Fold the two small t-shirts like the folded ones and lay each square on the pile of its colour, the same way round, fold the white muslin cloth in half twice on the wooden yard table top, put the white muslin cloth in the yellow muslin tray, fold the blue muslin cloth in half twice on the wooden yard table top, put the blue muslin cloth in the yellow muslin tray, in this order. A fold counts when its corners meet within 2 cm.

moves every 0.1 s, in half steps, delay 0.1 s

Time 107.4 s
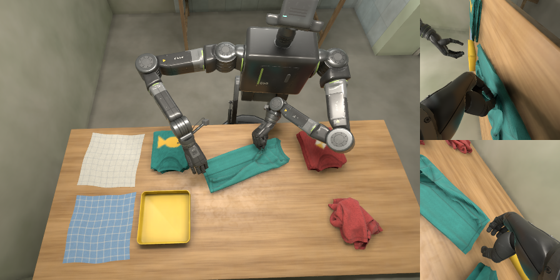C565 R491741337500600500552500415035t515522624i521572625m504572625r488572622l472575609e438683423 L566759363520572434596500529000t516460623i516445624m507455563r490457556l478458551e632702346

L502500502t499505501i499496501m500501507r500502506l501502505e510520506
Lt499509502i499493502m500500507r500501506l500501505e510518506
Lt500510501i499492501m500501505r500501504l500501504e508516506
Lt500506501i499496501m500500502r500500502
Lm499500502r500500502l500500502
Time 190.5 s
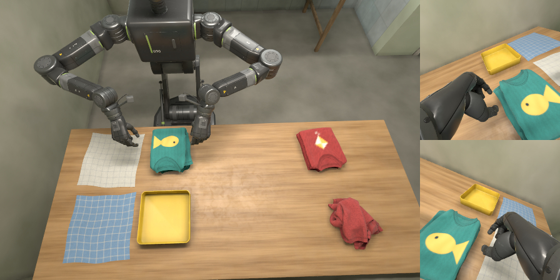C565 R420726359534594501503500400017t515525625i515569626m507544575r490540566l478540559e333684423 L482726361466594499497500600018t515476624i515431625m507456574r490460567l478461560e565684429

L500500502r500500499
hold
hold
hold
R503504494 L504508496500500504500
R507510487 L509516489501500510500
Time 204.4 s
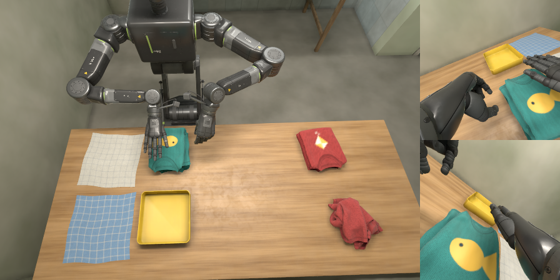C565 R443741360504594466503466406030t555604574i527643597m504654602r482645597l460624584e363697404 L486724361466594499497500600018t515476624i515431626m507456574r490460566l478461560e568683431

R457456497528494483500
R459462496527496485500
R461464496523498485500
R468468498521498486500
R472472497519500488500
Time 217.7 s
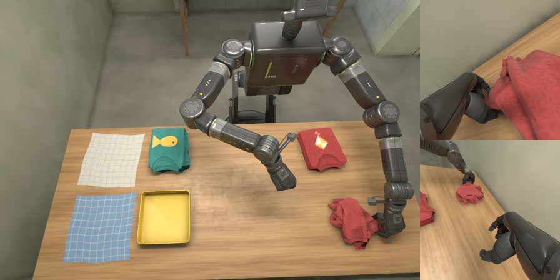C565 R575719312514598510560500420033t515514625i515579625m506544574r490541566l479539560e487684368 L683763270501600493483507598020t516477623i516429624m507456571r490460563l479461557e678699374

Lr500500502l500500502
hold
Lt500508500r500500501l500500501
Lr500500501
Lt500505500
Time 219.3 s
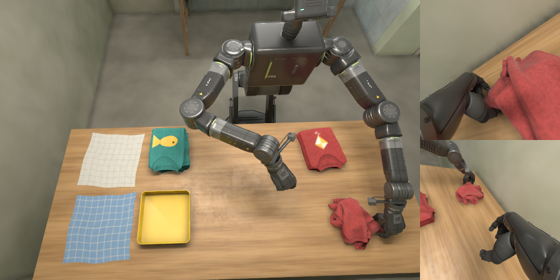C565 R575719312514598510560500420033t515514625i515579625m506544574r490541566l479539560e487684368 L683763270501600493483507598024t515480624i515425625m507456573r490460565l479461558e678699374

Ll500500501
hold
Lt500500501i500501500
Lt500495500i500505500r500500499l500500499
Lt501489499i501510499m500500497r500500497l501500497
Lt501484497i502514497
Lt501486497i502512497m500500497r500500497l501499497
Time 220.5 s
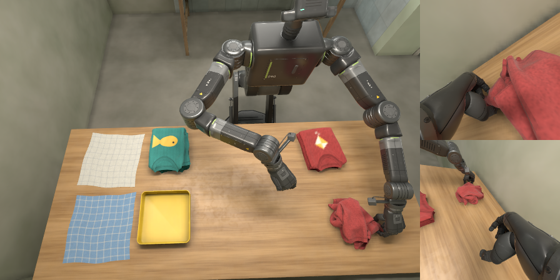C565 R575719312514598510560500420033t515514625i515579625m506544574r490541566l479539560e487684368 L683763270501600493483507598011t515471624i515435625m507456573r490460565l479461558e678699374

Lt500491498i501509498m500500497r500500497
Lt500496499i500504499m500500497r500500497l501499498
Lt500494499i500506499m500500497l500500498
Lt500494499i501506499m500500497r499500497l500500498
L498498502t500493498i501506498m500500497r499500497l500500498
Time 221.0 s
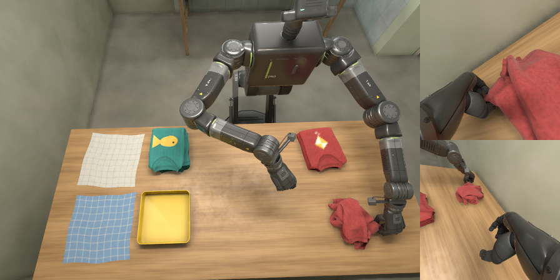C565 R575719312514598510560500420033t515514625i515579625m506544574r490541566l479539560e487684368 L683763270501600493483507598000t516463622i516444623m507456567r491460560l479460554e678699374

Lt500492498i501507498m500500497l500499498
Li501508498r500499498l500499498
Lm500499498
Lt500491497i501509497r500498499l500499499
hold
Li502509497
Lr500498499
hold
Lt500490497
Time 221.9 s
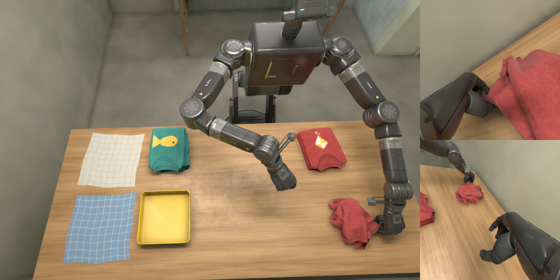C565 R575719312514598510560500420033t515514625i515579625m506544574r490541566l479539560e487684368 L683763270501600493483507598000t516462623i517445624m507455563r490457556l478458551e677699374

hold
hold
Li501510497
hold
Lt500490496i501510496
Lt501489497i502511496
hold
hold
Lt500488496
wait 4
L495482505
L493466507498502498500
L493454507496502497500
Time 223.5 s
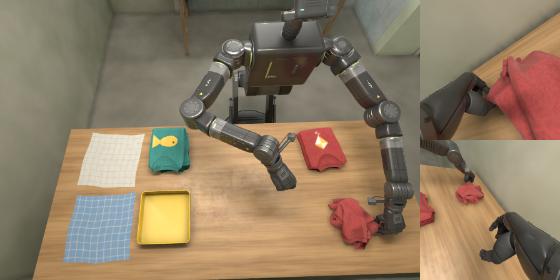C565 R575719311514598510560500420033t515514625i515579625m506544574r490541566l479539560e487684368 L683761270501600493483507598000t516462624i517444625m507455563r490457556l478458551e678699375

L493454507496502499500e523474509
L491454507496502501500
L489452507496504501500
L489452509496504499500
L487450508496504499500
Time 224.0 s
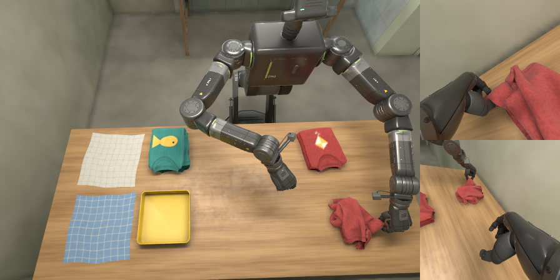C565 R575719312514598510560500420033t515514625i515579625m506544574r490541566l479539560e487684368 L681750271501599489486511598000t516462624i517444625m507455563r490457556l478458551e685693378

L487450510496504499500
L485446510494504499500
R494498503 L483446510494506499500
R489498507498500500500 L480442511494506499500
R481496508498500498500 L478442513492508499500e518474515
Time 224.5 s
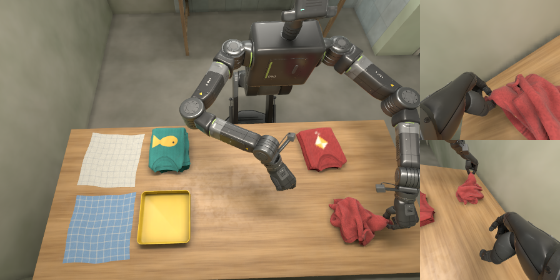C565 R574719312514598510560500420033t515514625i515579625m506544574r490541566l479539560e487684368 L677737273502599484490516598000t516461624i517444625m507455563r490457556l478458551e691687382

R474496511496500497500 L476438513490508499500
R468494514494500497500e467498520 L472436516490510501500
R462494515495500495500e460498525 L470434516490510501500
R455494516495500495500 L467432518488512500500i501512495
R453496518495500495500 L465434518488512500500
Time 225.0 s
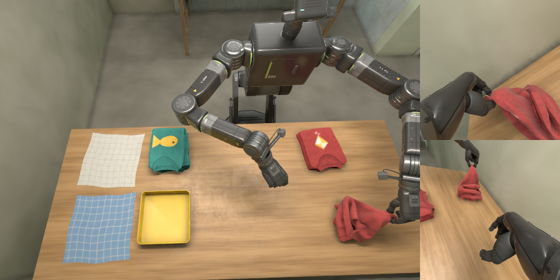C565 R566718314517598506560495420033t515514625i515579625m506544574r490541566l479539560e479684372 L671721276501597475498525597000t516461624i517444625m507455563r490457556l478458551e696682386

R451494520493500493500 L463432517488512500500
R449494521493500493500 L461432519486512500500
R449494521493500495500 L459434519486512500500e509480511
R451492520493500495500 L459434519486512502500e507480509
R457492518493500495500 L459436519486512502500e505484507
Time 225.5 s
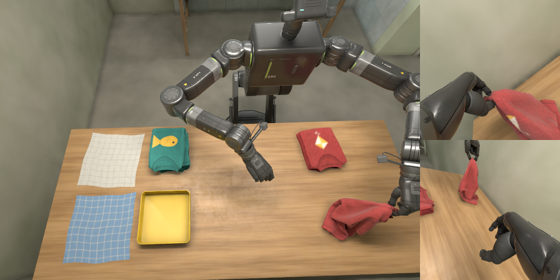C565 R554717319522598499559486421033t515514625i515579625m506544574r490541566l479539560e467686383 L661703280497593463509537593000t516461624i516444625m507455563r490457556l478458551e700677390

R463494517493500493500 L459440519486512502500e505490507
R468492516493498493500 L457440516486512502500e502488502
R470492514495498495500 L457442516488510502500
R470494514495498495500 L455444516487510504500
R472492514495496495500 L455444516485510504500
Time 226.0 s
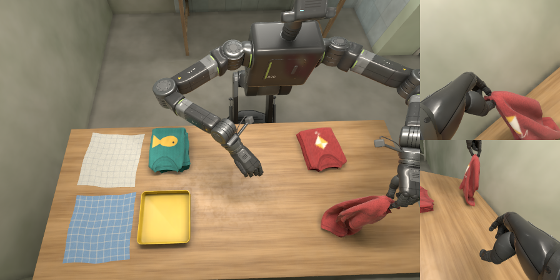C565 R545715323527596493559478422033t515514625i515579625m506544574r490541566l479539560e458687394 L649688284491587452517549586000t516461623i516444625m507455563r490457556l478458551e701674392

R474490513495496495500 L455448516485510504500
R476490513493496495500 L453450516488508502500
R476492513493496495500 L453452516488508502500
R476492513495494495500 L456454514487508504500
R478490511495494495500 L458456514487508504500
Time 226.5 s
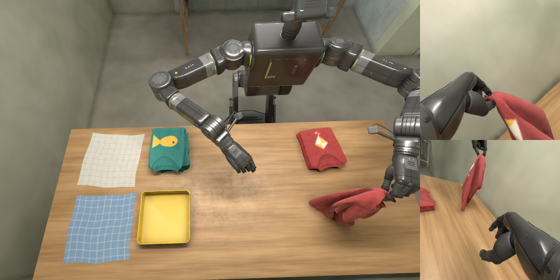C565 R538713326531594489561471426033t515514625i515579625m506544574r490541566l479539560e453687402 L637675287484581443522559578000t516461623i516444625m507455563r490457556l478458551e700672391

R481490509495494495500 L458460513488508502500e491486493
R485492510495494495500 L458462513489508505500e491486493
R483490510495494495500 L460464513489506505500e491496491
R485494510497494496500 L462472513492506503500e491504489
R487490508497496496500 L462468511490506503500e489500488
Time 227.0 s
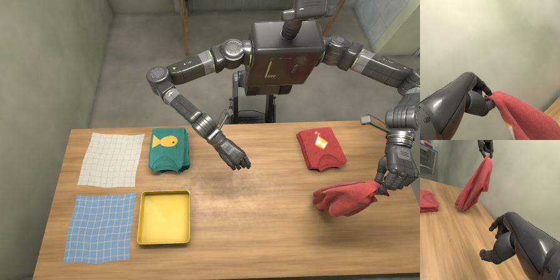C565 R533712328536592486564465431033t515514625i515579625m506544574r490541566l479539560e450686409 L625665290478574436524567570000t516461623i516444625m507455563r490457556l478458551e698670389

R489492509497496496500 L466468512489504505500e487494488
R489490509497494496500 L466468512489504505500
R488494511496494497500 L466474512492506503500
R491490509496494497500 L466474510492506503500
R491492507497494496500 L468476510492504503500
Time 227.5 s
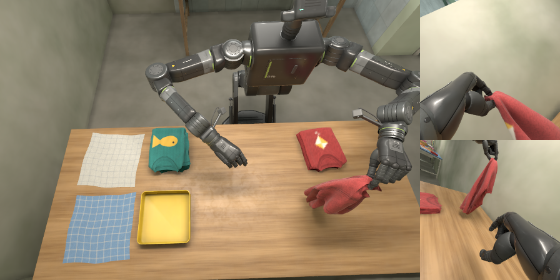C565 R530710329540590485565460436033t515514625i515579625m506544574r490541566l479539560e449686413 L616657292473568432526574563000t516461623i516444625m507455563r490457556l478458551e695669386

R491492507497496496500 L470478510492504503500
L483486506
hold
L502496502500500502500
hold
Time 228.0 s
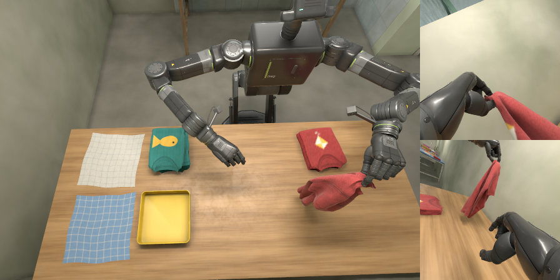C565 R528709330542589484566458438033t515514625i515579625m506544574r490541566l479539560e448686415 L610654293470564429526577559000t516461623i516444625m507455563r490457556l478458551e692669383

hold
hold
hold
L503498504
R503496504 L505498505
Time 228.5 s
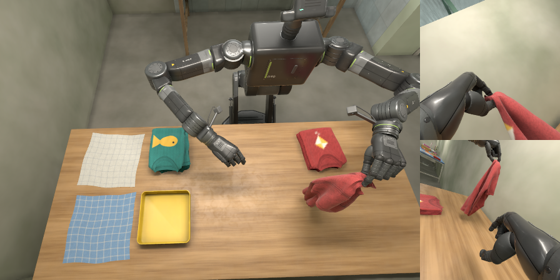C565 R528709330542589484566458438033t515514625i515579625m506544574r490541566l479539560e448686415 L610654293470564429525577559000t516461623i516444625m507455563r490457556l478458551e692670383

hold
R504498503
hold
R502498502
hold
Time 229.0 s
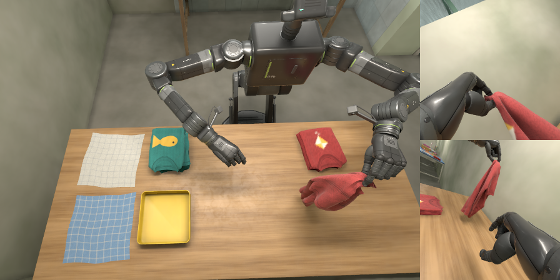C565 R529709330542589484566458438033t515514625i515579625m506544574r490541566l479539560e448686415 L611654293470564429525577559000t516461623i516444625m507455563r490457556l478458551e693670384

hold
hold
hold
hold
hold
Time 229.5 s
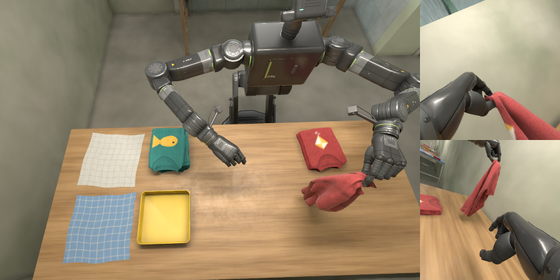C565 R529709330542589484566458438033t515514625i515579625m506544574r490541566l479539560e448686415 L611654293470564429525577559000t516461623i516444625m507455563r490457556l478458551e693670384

hold
hold
hold
E500494
E500474
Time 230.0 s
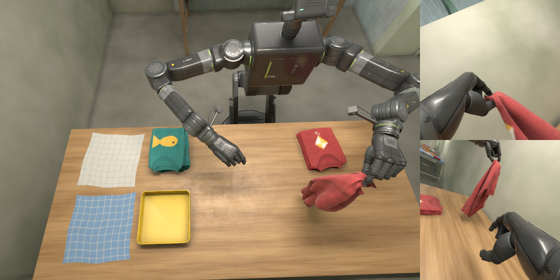C565 R529709330542589484566458438033t515514625i515579625m506544574r490541566l479539560e448686415 L611654293470564429525577559000t516461623i516444625m507455563r490457556l478458551e693670384

E500445
E500422
E500418
E500437
hold
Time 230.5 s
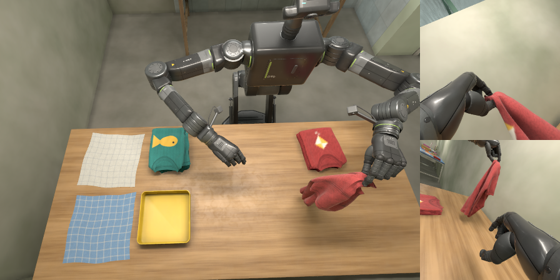C565 R529709330542589484566458438033t515514625i515579625m506544574r490541566l479539560e448686415 L611654293470564429525577559000t516461623i516444625m507455563r490457556l478458551e693670384

hold
hold
hold
hold
hold
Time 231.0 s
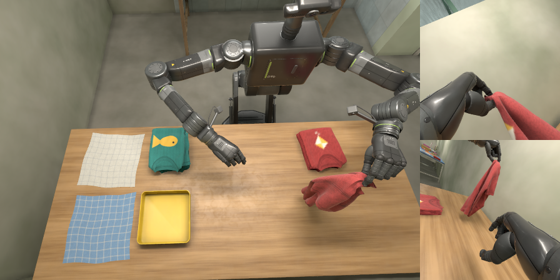C565 R529709330542589484566458438033t515514625i515579625m506544574r490541566l479539560e448686415 L611654293470564429525577559000t516461623i516444625m507455563r490457556l478458551e693670384

hold
hold
hold
hold
hold
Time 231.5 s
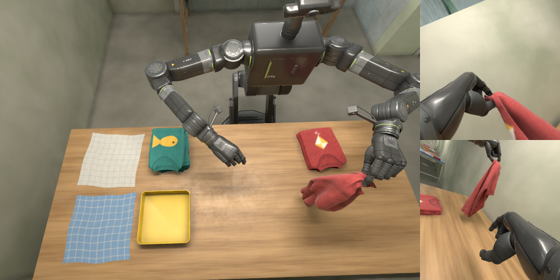C565 R529709330542589484566458438033t515514625i515579625m506544574r490541566l479539560e448686415 L611654293470564429525577559000t516461623i516444625m507455563r490457556l478458551e693670384

hold
hold
hold
hold
R508498499502500500500 L501494504
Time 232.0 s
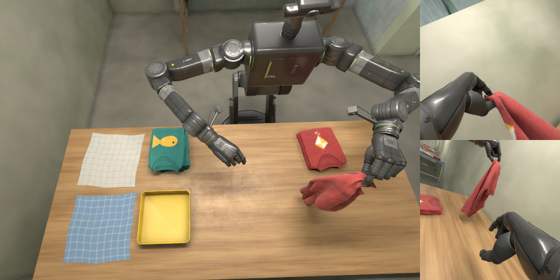C565 R529709330542589484566458438033t515514625i515579625m506544574r490541566l479539560e448686415 L611654293470564429525577559000t516461623i516444625m507455563r490457556l478458551e693670384

R515500494506502499500 L501490504
R522500489510502497500 L501486504498500500500
R524502487510504497500 L501484504496500501500
R528502486512504498500 L503482506
R533504482516506498500 L503480508498500502500
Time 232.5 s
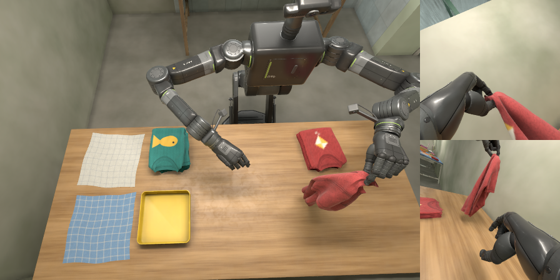C565 R533710328544589490564461433033t515514625i515579625m506544574r490541566l479539560e450687410 L610651294469563428525578558000t516461623i516444625m507455563r490457556l478458551e693669384

R539504477521508497500 L503474508496500501500
R544506474521510493500e527500449 L501472508494500503500
R550506470523510491500e532498446 L501468508494500503500
R553506467525512491500 L501468510494500503500
R557508465528514490500 L503466510494500503500
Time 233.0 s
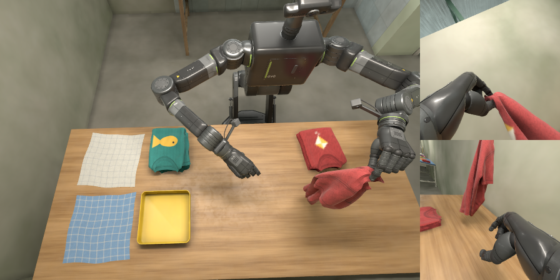C565 R545711321549587505556473422033t515514625i515579625m506544574r490541566l479539560e456688397 L611645295468559426523581554000t516461623i516444625m507455563r490457556l478458551e693668384

R557510465528514488500 L501466510494500503500
R557508465526514485500 L501464510494500503500
R555508467524516485500 L501466510494500501500
R550510472522516487500 L501468510494500501500
R546508474520514487500 L501470510496500503500
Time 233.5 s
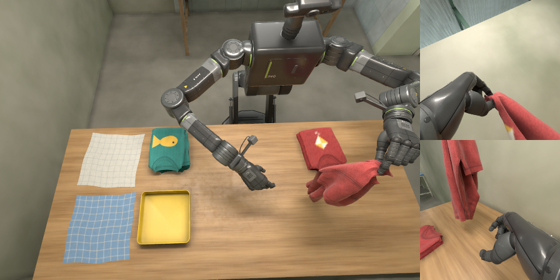C565 R560714311560578518543488411033t515514625i515579625m506544574r490541566l479539560e467690384 L611636297467554423522584550000t516461623i516444625m507455563r490457556l478458551e692666384

R539506477518514486500 L501474508496500503500e498490502
R533506480516512488500e525500477 L501478506496500501500e499488504
R526504485511510491500e521498483 L501482506496500501500
R524500487509508493500 L501482506
R519504491507508493500 L501486506
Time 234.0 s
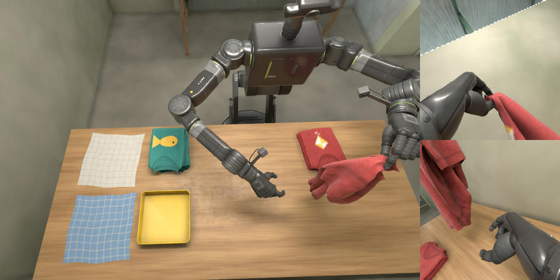C565 R569716306570568522532497405033t515514625i515579625m506544574r490541566l479539560e474691377 L611631298466551421520586547000t516461623i516444625m507455563r490457556l478458551e692663384

R515502492507506493500 L499488506498500500500
R508500497504504497500
hold
hold
hold
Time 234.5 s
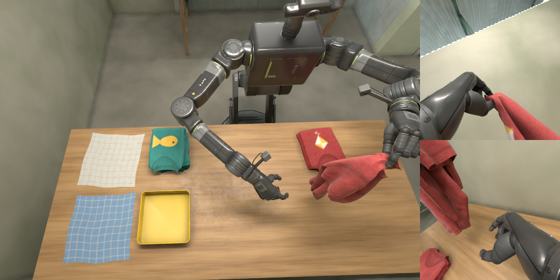C565 R572716304573564522529500404033t515514625i515579625m506544574r490541566l479539560e477692375 L611629298466550420520587546000t516461623i516444625m507455563r490457556l478458551e692663384

hold
hold
R498498502 L500498502
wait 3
R508498503500500498500t500501500i500499500
R515498506501500494500t500503500i500498500
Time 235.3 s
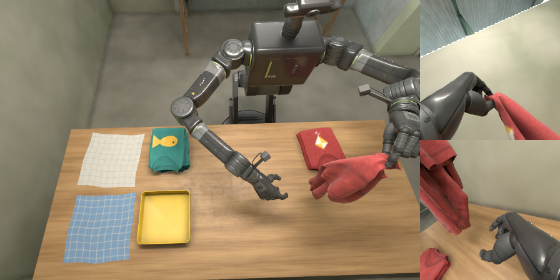C565 R572716304573564522529500404033t515514625i515579625m506544574r490541566l479539560e477692375 L611629298466550420520587546000t516461623i516444625m507455563r490457556l478458551e692663384

R525500511501500490500t500504500i500496500l500500499
R532500514504500486500t500502500i500498500
R540502516506500483500t500502500i500498500
R546502516507500481500t500506499i500494499m500500499r500500499l500500499
R550504519507500481500t500505500i500496500m500499500r500499500l500500501
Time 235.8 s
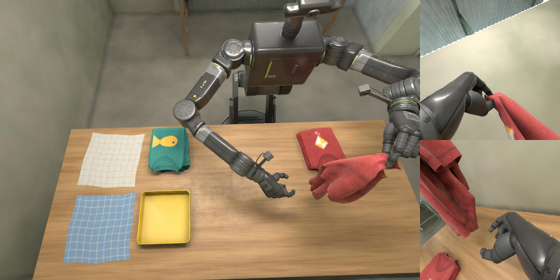C565 R580717307580554524529500404027t515517625i515576625m506544574r490541566l479539559e479696374 L611629298466550420520587546000t516461623i516444625m507455563r490457556l478458551e692663384

R550502521505500480500t500504500i500496500l500500501
R546500518504500482500t500501500i500500501m500500501e517520494
R536500515504500484500t500501500i500498500e515516494
R527500512504500488500t500506499i500493499m500501499r500501499l500500499
R519502509503500492500t500501500i500498500m500501500r500501500l500500499
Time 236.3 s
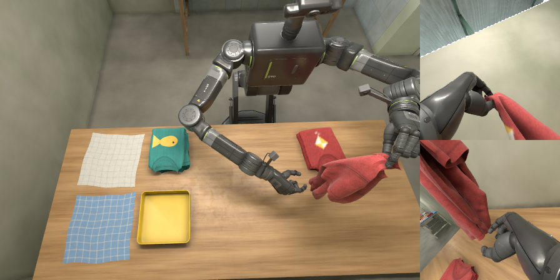C565 R592717311588540527529500404020t515523624i515571626m506543574r490540566l479539560e483702373 L611629298466550420520587546000t516461623i516444625m507455563r490457556l478458551e692663384

R509498505t500505499i500495499m500500499r500500499
R501498504500500498500t500499500i500501500m500500501r500500501l500500501
hold
hold
R502498500500502500500i500501500
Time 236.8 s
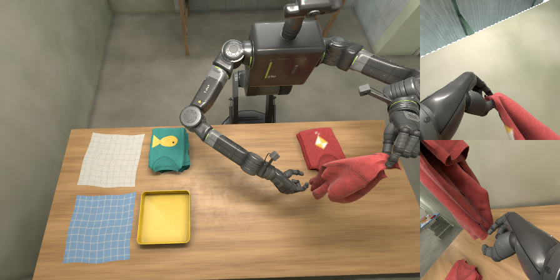C565 R594717311589537527529500404016t515525624i515569625m506544574r490540566l478539560e484704373 L611629298466550420520587546000t516461623i516444625m507455563r490457556l478458551e692663384

R504498501500504500500t500499500i500501500
R508498501500506500500
R508498499498508500500t500499500i500501500
R510498499498510500500
R512498500500510500500t500499500
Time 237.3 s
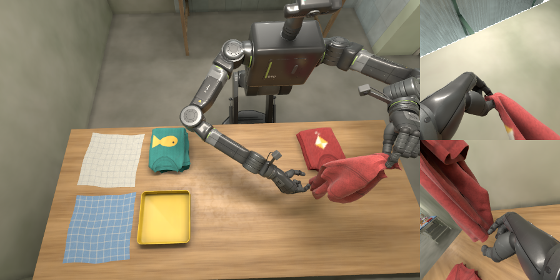C565 R596717311590537522524500403018t515524624i516570625m506544575r490540566l478539560e484701372 L611629298466550420520587546000t516461623i516444625m507455563r490457556l478458551e692663384

R514498500500510500500i499501500e506468489
R516498502500510500500e510474489
R518498504500508500500e511494493
R518498502500508500500e513514496
R516502502e512526498
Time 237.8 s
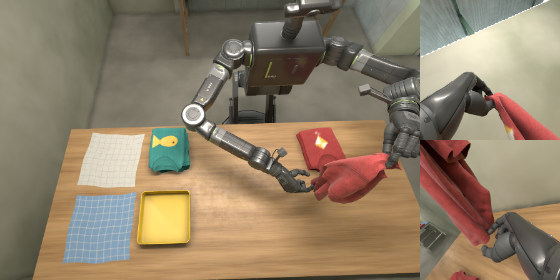C565 R600718310592537515516500401019t515523624i515571625m506544575r490540566l478539560e486695370 L611629298466550420520587546000t516461623i516444625m507455563r490457556l478458551e692663384

R516500502500506500500e512528500
R514498502e512524500
R512498502500504500500e512520500
R508500501
R508498503
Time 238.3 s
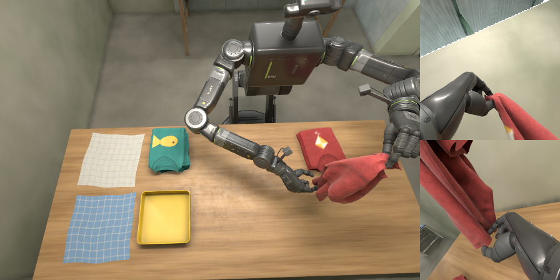C565 R604718310592538511512500401019t515523624i515571625m506544575r490540566l478539560e489701369 L611629298466550420520587546000t516461623i516444625m507455563r490457556l478458551e692663384

R506500503
R504500503
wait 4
Rt500501500i500499500
hold
Rt501505499i501495499m500500499r500500498l500500499
Rt500503500i500497500m500499500r499500500
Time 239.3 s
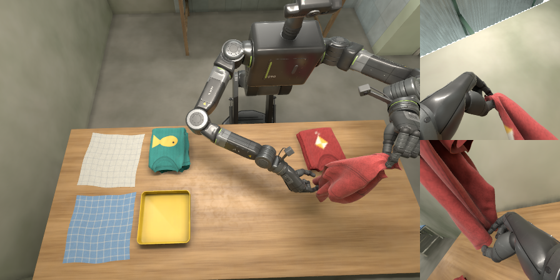C565 R605718310592537511512500401018t515524624i515570625m506544575r490540566l478539560e490703369 L611629298466550420520587546000t516461623i516444625m507455563r490457556l478458551e692663384

Rt500503500i500497500m500500499r500500499
Rt500498501i500502501m500500501r500500501
Rt500500501i500499500
Rt500506499i500493499m500500499r500500499l501500499
Rt501513497i502487497m500500497r500500497l501500497
